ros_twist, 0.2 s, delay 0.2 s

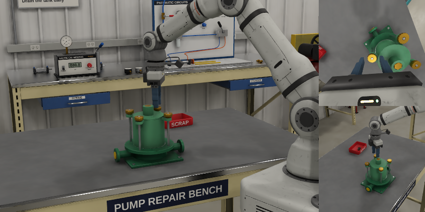R 662 55 184, 0 0 -100, -65 76 0, 46. Camera -557 1069 544, 74 -63 -23, -65 -76 -2

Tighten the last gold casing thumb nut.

twist: {linear: {x: -0.088, y: -0.008, z: 0.237}, angular: {x: 0.00, y: 0.00, z: 1.64}}
gripper: {position: 0.097}
